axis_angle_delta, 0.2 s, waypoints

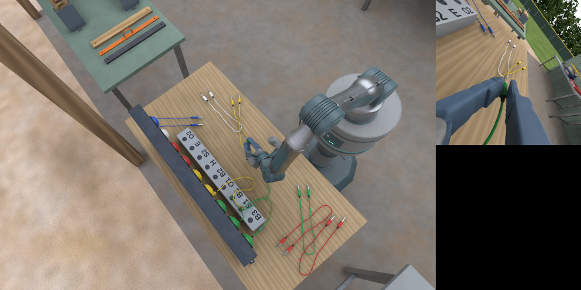R 496 -220 100, -21 -85 -48, -90 -2 43, 11. Base. Camera 836 157 1382, -15 -33 -93, -78 61 -9

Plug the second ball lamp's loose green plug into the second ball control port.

position: 0.9 0.0 0.6; rotation: 0.30 0.42 0.86 9.9; gripper: 0.0
base: 0.0 0.0 0.0
